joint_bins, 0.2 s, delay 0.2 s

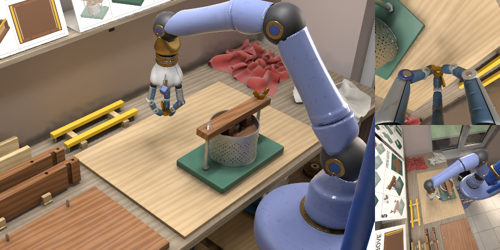R joints -3 30 4 83 -2 67 -1, 570 49 139, 0 0 -100, 99 14 0, 16, tips 0 -15 146, 15 9 146, -13 7 145. Torso joints 430. Base. Camera -342 1075 1020, 52 -64 -56, -76 -65 3

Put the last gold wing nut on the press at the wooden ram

128 102 131 152 130 130 123 1 128 128 128 128 128 128 128 128 128 128 128 128 128
